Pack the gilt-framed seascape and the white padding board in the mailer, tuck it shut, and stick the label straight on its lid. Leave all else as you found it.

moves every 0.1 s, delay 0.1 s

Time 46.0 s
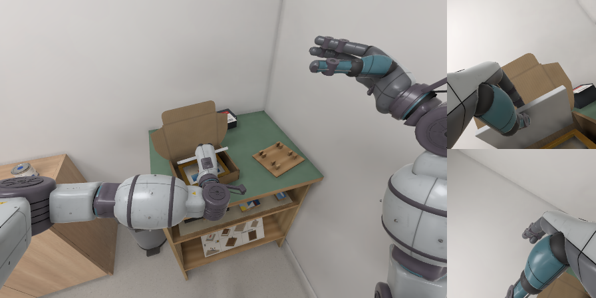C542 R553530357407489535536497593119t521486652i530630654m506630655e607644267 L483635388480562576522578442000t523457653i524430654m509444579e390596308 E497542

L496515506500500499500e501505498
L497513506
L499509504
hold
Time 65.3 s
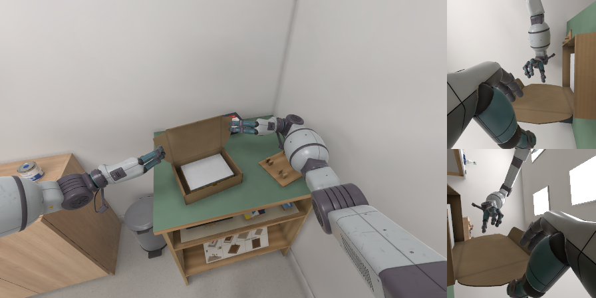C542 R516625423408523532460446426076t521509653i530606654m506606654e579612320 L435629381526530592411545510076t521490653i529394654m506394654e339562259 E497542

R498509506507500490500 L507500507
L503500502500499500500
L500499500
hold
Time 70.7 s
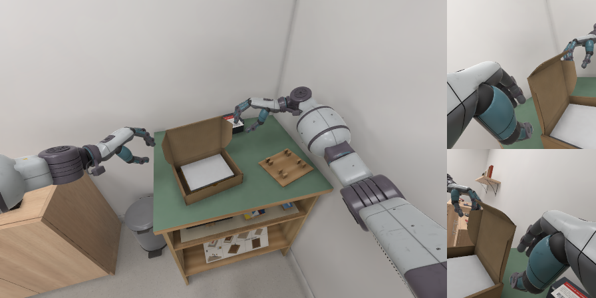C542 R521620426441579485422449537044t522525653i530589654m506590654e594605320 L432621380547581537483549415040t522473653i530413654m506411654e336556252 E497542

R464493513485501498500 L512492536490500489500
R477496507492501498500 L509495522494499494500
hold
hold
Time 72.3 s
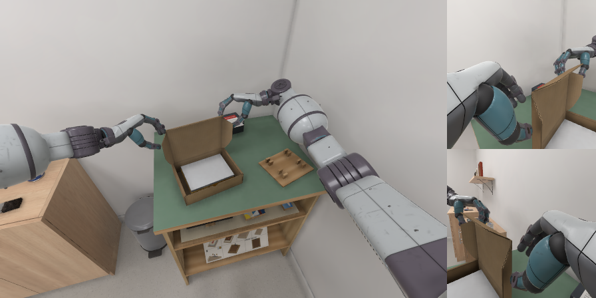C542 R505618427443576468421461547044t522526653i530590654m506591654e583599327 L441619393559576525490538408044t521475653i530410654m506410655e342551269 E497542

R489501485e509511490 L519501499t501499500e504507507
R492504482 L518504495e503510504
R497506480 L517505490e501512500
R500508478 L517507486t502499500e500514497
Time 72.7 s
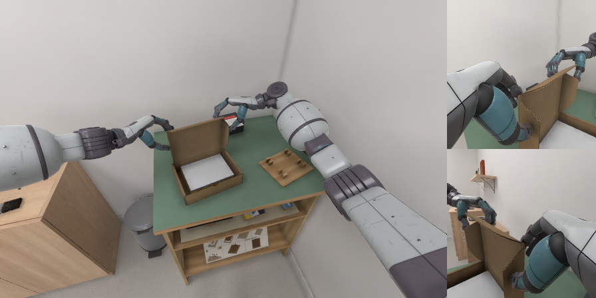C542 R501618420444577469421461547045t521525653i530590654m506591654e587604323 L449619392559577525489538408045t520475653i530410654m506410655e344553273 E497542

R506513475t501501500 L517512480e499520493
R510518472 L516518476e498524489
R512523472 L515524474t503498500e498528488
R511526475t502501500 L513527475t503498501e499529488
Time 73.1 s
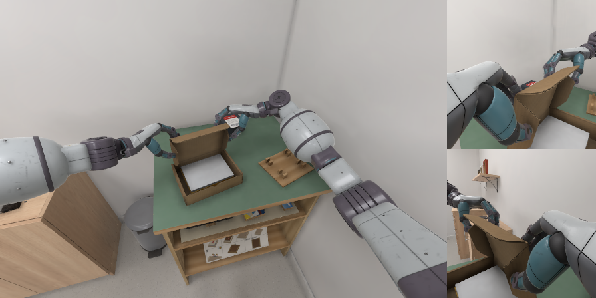C542 R504624409444577469421461547045t520525653i530591654m506590654e596614312 L456625383559577525489538408045t520475653i530410654m506410655e343563269 E497542

R510530479t502502500 L510530479i499500500e501529489
R508529484t502502500 L508530483e502527489
R507525489 L505527488e503523491
R506523493t502502500i500498500 L502523491e502520493
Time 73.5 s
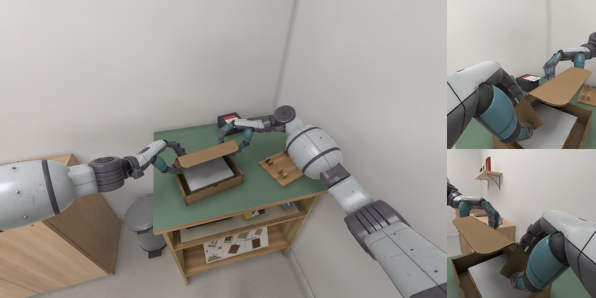C542 R507634401443576469421460547045t521525653i530591654m506591654e600620306 L460635376559577525489539408045t522475654i530409654m506410655e344571266 E497542

R504517497 L500517495m500500499e501514495
R502512499m500498500 L500513497e501509497
R501505500 L500505500t501497499e501504498
Rt502503499i500501500 Le501502500
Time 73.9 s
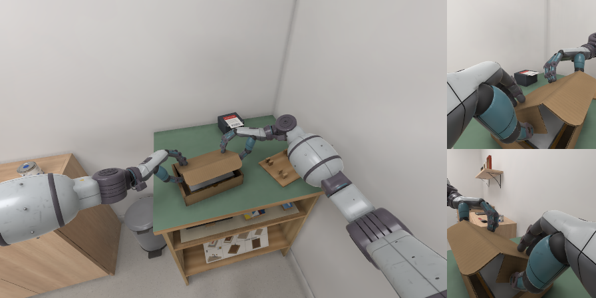C542 R509641399443576469421460547046t521525653i530589654m506593655e601622303 L461642373559576526489539409046t522475654i529410654m506408655e344577263 E497542

Rm499496499 Lm500503500
Rt502504499
Rt501503500i500499500m499498500 Lt501497499
R500500501t501505500i500497500m500497500 Lt501498499i500499500m500502499
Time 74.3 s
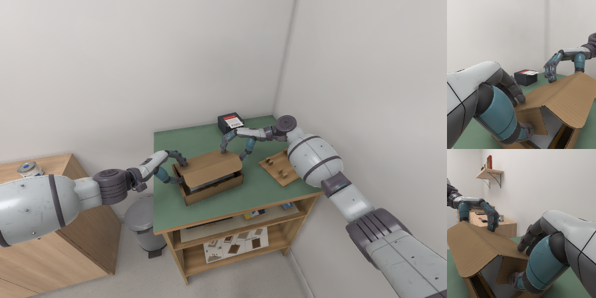C542 R509641399443576469421460546046t522525653i530590654m506593655e601622303 L461643373559576526489539409046t522475653i529410654m506408655e344578263 E497542

R505498503t500503500i500499500m500499500 L500501502t501502499i500495500m500498499
R512493507t500497500i500505500m500503500 L500502504499499499500t501507500i500492500m500493499
R513487511501501500500t500492500i500510500m500506499 L499503501t500512500i500489500m500488500
R509482514502502500500t500491500i500510500 L500504496t500516500i500489500m499485500
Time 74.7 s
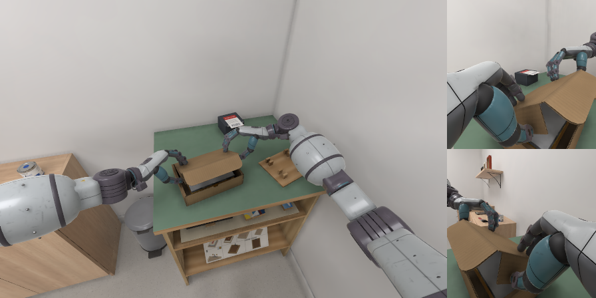C542 R513639401443576469421460547047t521525653i530591655m506594655e601621304 L460643374560576526490539408055t522479653i529404655m506404654e345578263 E497542

R499475518505504500500i500506500 L500504492t500518500i500489500m500484500
R489466522509505500500 L499504490t501519499i500488500m500483499
R481460522511507500500 L498505491t500512500i501486500m500489500
R477458520512508500500 L498505492i501487499
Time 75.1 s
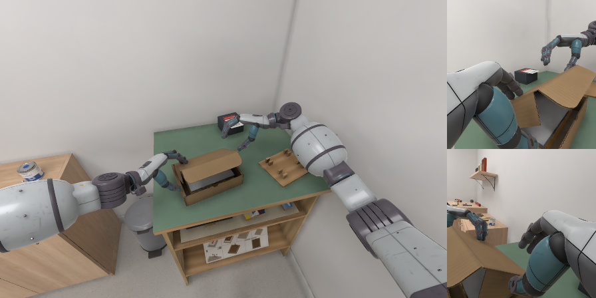C542 R511628409441578479424455547061t521517653i530599655m506599654e601618307 L460645370560576526490538408094t522500653i529388655m506384654e344579261 E497542

R476460513513509500500 L498506495t499500501i501491499m500499501
R475461506515510500500e505500497 L498506499m500501501
R474466495515511499500 L497507503i500501501m500503501
R473471485515511499500 L496507507t500499500i499504501m500504501
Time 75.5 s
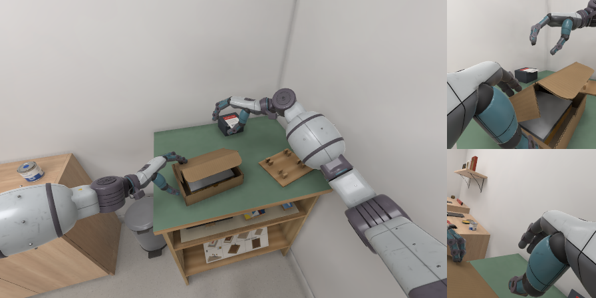C542 R501611415441581502430447548062t521517653i530599655m506599654e600616309 L459646369560576526490539408105t521503653i530377654m506378654e344581259 E497542

R473480472515511499500 L495509510m499505501
R475487462514510499500 L495510511i499504500m499506500e503501507
R479497454511509499500 L495510511i500503500e503502507
R483505450509508499500 L494510512m499506500e504503506
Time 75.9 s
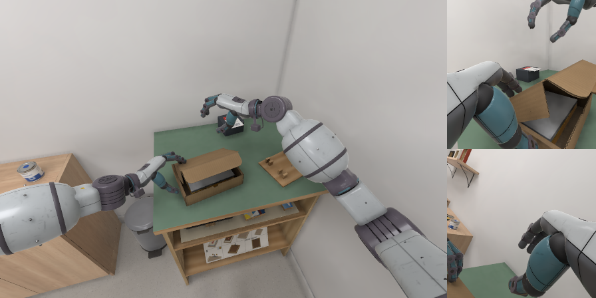C542 R490603404445579527435440547062t521517653i530599655m506599654e605620302 L457649373560576526490539409101t521502653i530381654m506380654e345582260 E497542

R488514450506506498500e501531462 L495510510i500502500e504503506
R491518451504505498500e499530461 L496509509e503502505
R494525453502503498500e501527460 L497508506e502502504
R497528455500502498500 L498506504e501501503
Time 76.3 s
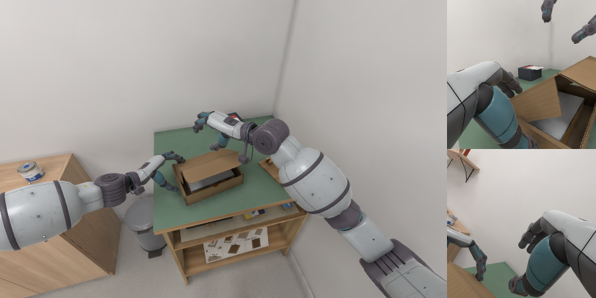C542 R486609384450578538438437548062t521517653i530599655m506599654e607632287 L455652377560576526490539409099t521502653i530382654m506382654e346584262 E497542

R501529458 Le501499503
R503532460498501499500 Li500500501
R502522474498501499500 Lm499503501
R500510489
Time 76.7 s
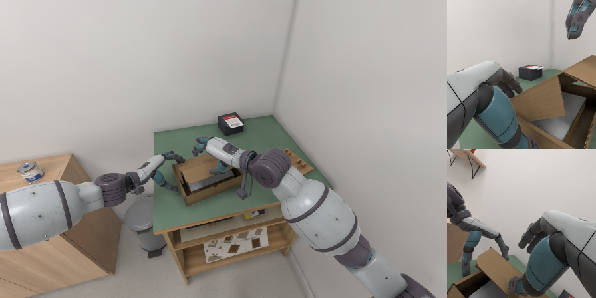C542 R487622366453579539438439550062t521517653i530599655m506599654e609641270 L455653378560576526490539409100t521502653i530382655m506382654e346584262 E497542

hold
Lm500504501
hold
hold
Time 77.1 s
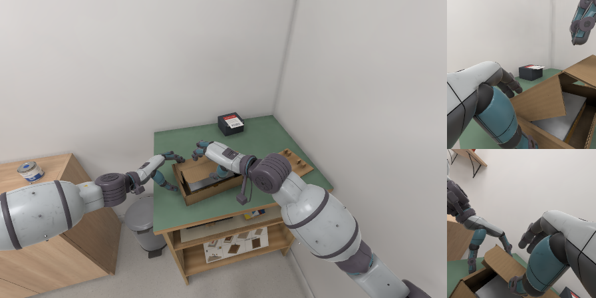C542 R486623365453580538438440550062t521517653i530599655m506599654e609642267 L455653378560576526490539409100t521502653i530382655m506382655e346584262 E497542

R498500509500499500500 Li499501499
R496502518 L501504499m500503500
R495510518500499499500
R495519513
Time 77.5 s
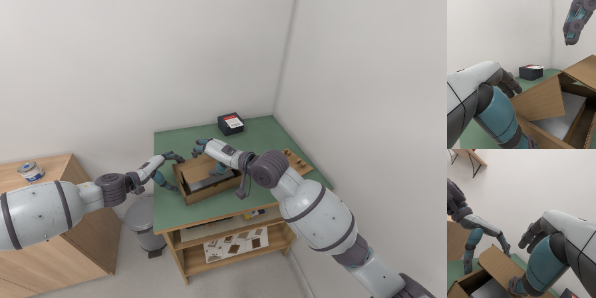C542 R485623370453580538438440550062t521517653i530599655m506599654e609641270 L454653378560576526491539409100t521502653i529382654m506381655e346585262 E497542

R494521512 L501504499i500501500m500504500
R493517514 L502504498
R493512514 Li501500501
R495511511 L502504499
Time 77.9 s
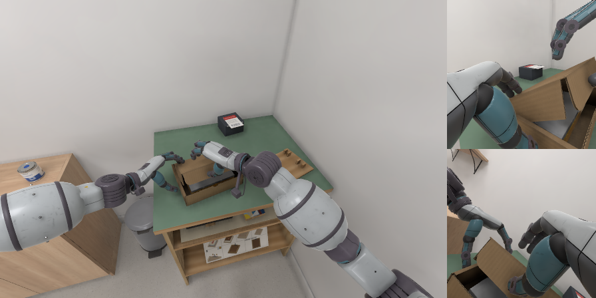C542 R483630375453580537437440550064t523515653i530599655m506599654e606642272 L455654378560576527491539409100t521502653i529382654m506380654e346585262 E497542

R499515502 L502506498
R503522494501500501500t498503500 L502507497m500506500
R505526490t497504500 L503509497
R505525491 L503509497m499508501
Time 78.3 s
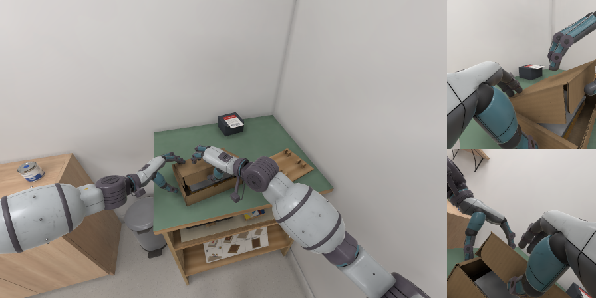C542 R484639373453580537437440550063t522516653i530599655m506599654e607643269 L455655377559576527491540409101t521502653i530382655m506379654e347587261 E497542

R503519495 L503509498
R501512498 Lm499510501
R500506500 L502508499m499511501
R501503499 L502508499
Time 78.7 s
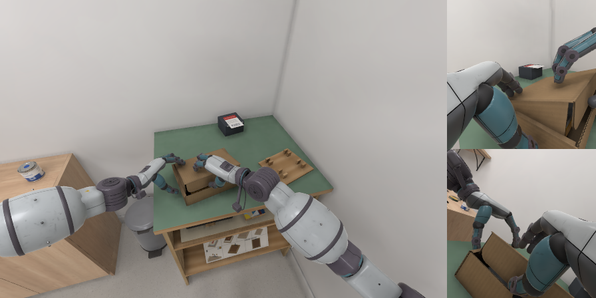C542 R484644372453580538437440549062t521517653i530599655m506599654e609643265 L455655377559575528491541409102t521502653i530382655m506378654e347588260 E497542

R505502491 L502508499m499512501
R509503484t498502500 L503508499m499513501
R507511486 Lm499514501
R503520494t501499500 L503509498
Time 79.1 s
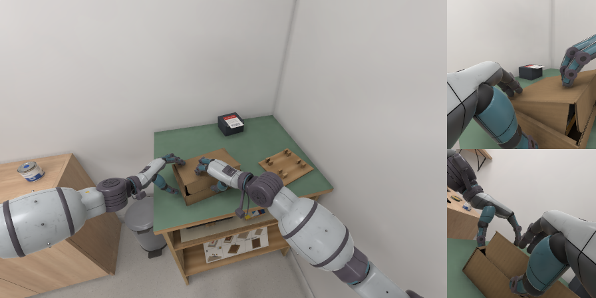C542 R487645367453580538437440549060t520518653i530599655m506599654e611643262 L455656377559575528491541409102t521502653i530382655m506378654e347589259 E497542

R501527500 Lm499515501
R500526503i500499500 Lm499516501
R499520503
R499514503 Lm499516501
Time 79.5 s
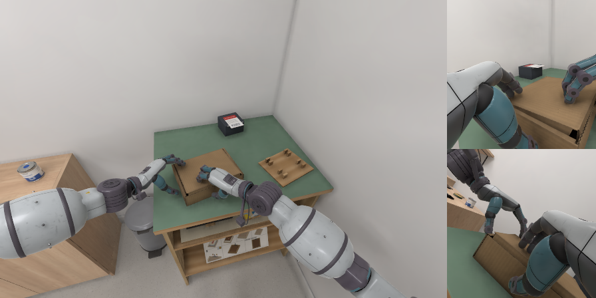C542 R487655367453580538437440549062t521517653i530600655m506599654e613644258 L455656376559575528491541409101t521502653i530382655m506380654e347589259 E497542

R499508501 L502505498
R500504501m500500501
hold
L501506499
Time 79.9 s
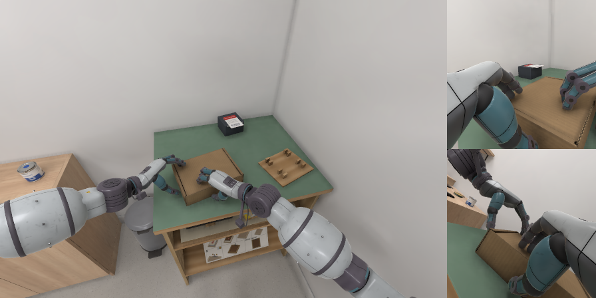C542 R487658367453579538437439549062t521517653i530599655m506600654e612644259 L455656376559575528491541409099t521502653i530382655m506383655e347589260 E497542

R499502501
hold
Lm499512500
Rm500499500
R500500501 L501504499
R502492500499500500500 L500496496498500500500m499511500
R505481499499501501500m500498500 L499486493498499501500
R509473497500502503500m500499500 L498476489500496501500m499507499
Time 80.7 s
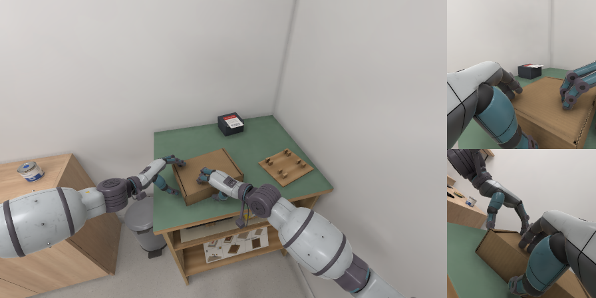C542 R487657367453580538438439549062t521517653i530599655m506599655e613644258 L455656375559576527490540409097t521502653i530382655m506386655e347588259 E497542

R513471494500504506500e502503483 L497470486502494502500m500495500e489480490
R517472492499506510500m500501500e501507473 L496470480504491504500m501490500e489484485
R520470492499508513500 L495468478506488505500m501490500e489488482
R522470492499509514500 L494470475507487506500e491492481
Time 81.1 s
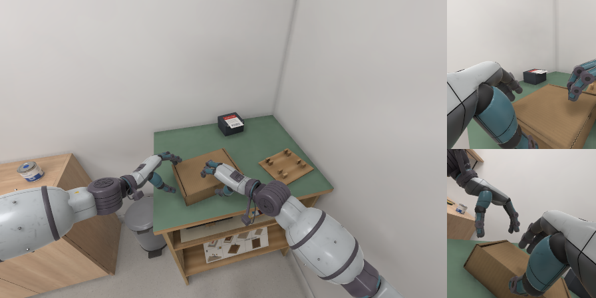C542 R492645365448575540446435553061t521517653i530599655m506599655e614645252 L454644370554576535497543410096t521502653i530382655m505388655e342581255 E497542

R521472492500508513500 L495471477507487505500m500497500e493494484
R514482495500506508500 L496481485505492503500
L499495494m500499500
R500502501500501501500
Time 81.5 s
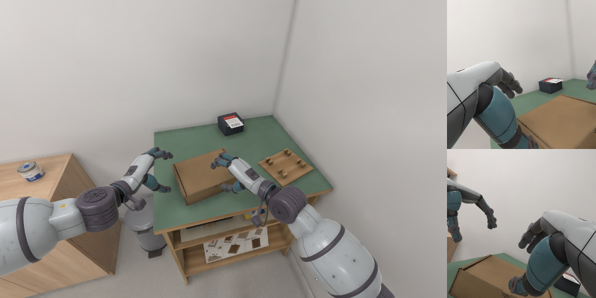C542 R500633363441566545463427558062t521517653i530599655m506599655e613648240 L451632362542576550509551415100t521502653i530382655m506382655e339578249 E497542

hold
R500501501
hold
hold
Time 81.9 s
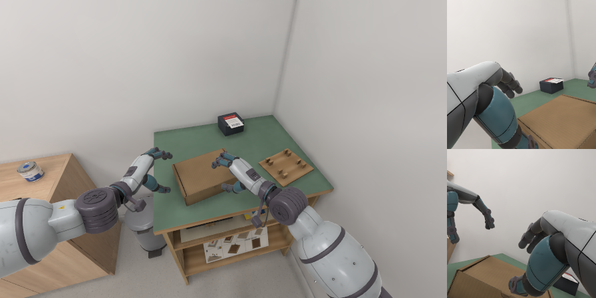C542 R500633362440566546464427558062t521517653i530599655m506599655e612649239 L451633362542576550508551415100t521502653i530382655m506382655e340578248 E497542

L501500499
R499501499
L501500500
hold
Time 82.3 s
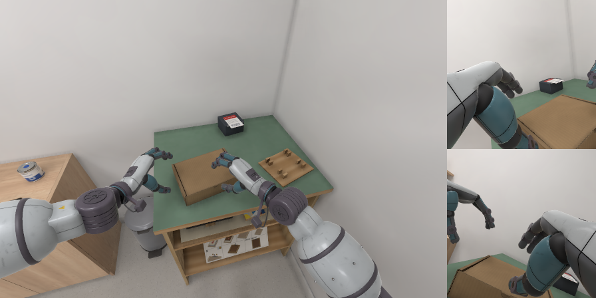C542 R500633362440566546464427558062t521517653i530599655m506599655e612649239 L452632362542576550508551415100t521502653i530382655m506382655e339578248 E497542

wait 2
Rt501499500i500502500m500499499
Rt500492501i498509501m500486494
Rt500482501i495520501m501465475
Rt500478501i493522500m502458452
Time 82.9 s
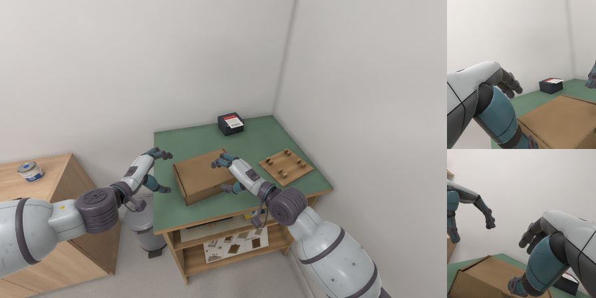C542 R500633362440566546464427558066t521510654i528609656m506584647e612649239 L452632362542576550508551415100t521502653i530382655m506382655e339578248 E497542

Rt501478498i494520497m502470448
Rt500485497i496511497m502488468
Rm501497488
Rt500496499m500500494
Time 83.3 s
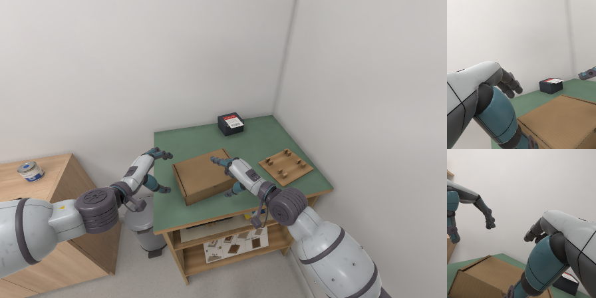C542 R500633362440566546464427558081t521489652i522626654m508554598e612649239 L452632362542576550508551415100t521502653i530382655m506382655e339578249 E497542

hold
hold
Rm500500499
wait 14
R506497521501501499500t500506501i500499500 L505501514503504504500t500498500i500499500m500501500
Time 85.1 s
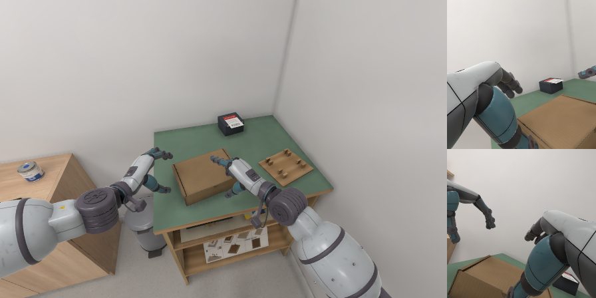C542 R500633362440566546464427558085t521486652i522628653m508554593e612649239 L452632362542576550508551415100t521502653i530382655m506382655e339578249 E497542

R512493542501503497500t500510501i500495501 L510503528506510508500t500495500i500503500m500504500
R515493554501503497500t500512501i500493501 L512504535507513509500t500492500i500506500m500508500
R514496554501504497500t500511501i500493500 L511505534507513508500t500490500i500510500m500510500
R514497552502504497500t500511501i500494499 L511503530508512508500t500489500i500510500m500511500e510505522
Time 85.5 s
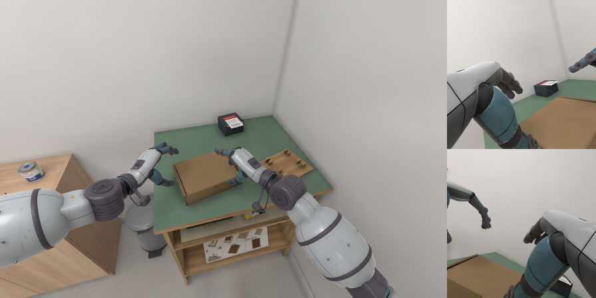C542 R504631376444567548464427559071t522495653i522619656m508554593e612647250 L455633371541576550494557418092t521497653i530385655m506385655e342581255 E497542

R512497549502504497500t500511500i500495498 L511503527508512508500t500488500i500510500m500511500
R513500550502504497500t500511500i500495499 L512504527508513508500t500489500i500510500m500511500
R513504552501505497500t500510500i500493500 L512506527508512508500t500490500i500510500m500511500
R512507553501505497500t500510500i500491500 L507505519505507505500t500498500i500510500m500505500
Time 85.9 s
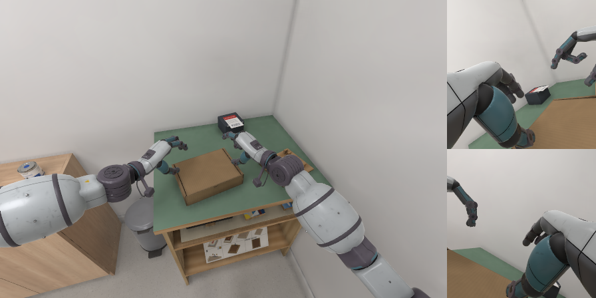C542 R510630398449568553464428559054t522508653i522611655m508554593e611642265 L459635383541575551473564428066t521484653i530397655m506399655e347583264 E497542

R511508552501505497500t500509500i500489500e485493530 Lt500498500i500505500m500504500
R512508550502505497500t500509500i500489500e485493529 Lt500498500i500503500
R511511548502505497500t500508500i500489500e485492529
R511514549501506496500t500509500i500489500e484491529 L500500499500500500500t500496499i500505499m500502499
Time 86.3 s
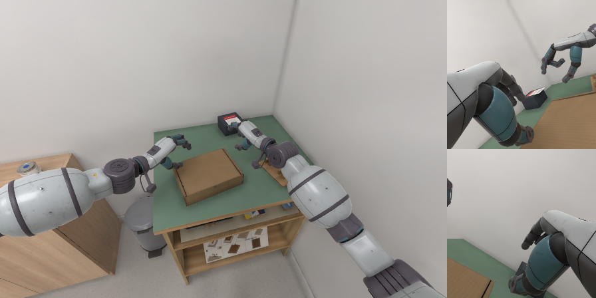C542 R515634420455569557465428560037t522519654i522600655m508554593e606638279 L461636388541575552465565433054t521480653i530406655m506406655e349585267 E497542

R512515551501506496500t500509500i501489500e482490529 Lt500499500i500501500m500501500
R512517550501507497500t500505499i500493499m500500499e480490528
R512521548501507497500t500498500i500499500m500501500e478490528 Li500498500
R511521547501507496500t500499500i500498500 L500500499
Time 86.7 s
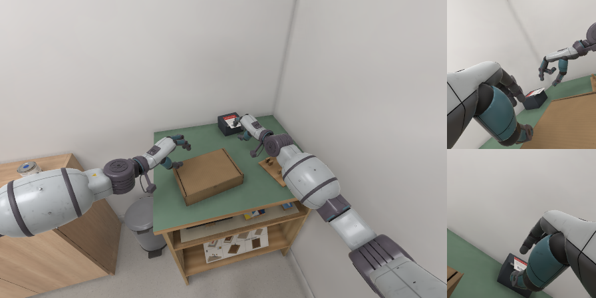C542 R520640441463570561467429562021t521529653i523587655m508554593e600632291 L461636388541575552465565433050t521477653i530408655m506407655e349585267 E497542

R511519544501507496500t500503500i500497500
R506513528t501516497i502485497m500500497
R502506510t500502500i500499500m500499500
Rt500499500
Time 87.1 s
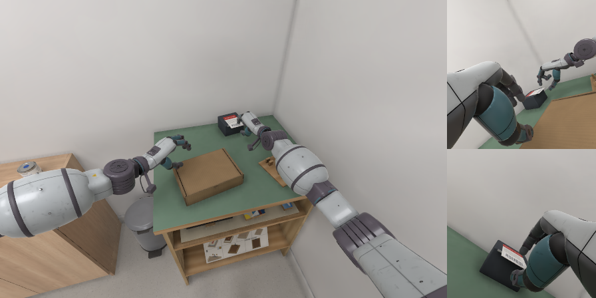C542 R525647458470571564469430564016t522532653i523583654m508555592e593626302 L461636387541575552465565433051t521478653i530407655m506407655e349585267 E497542

R500500498500501500500m500500502
hold
hold
hold
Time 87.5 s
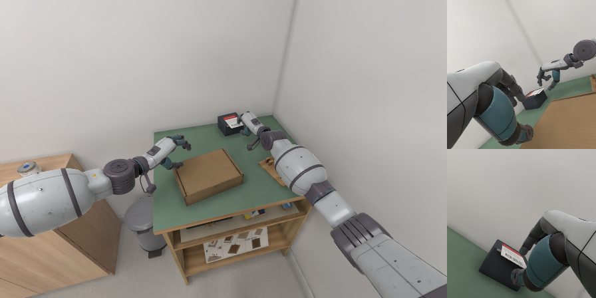C542 R525647458471571564470430564018t522531653i523585655m508554593e592628302 L461636388541575552465565433051t521478653i530407655m506407655e349585267 E497542

hold
R500501501 L500499501
hold
hold
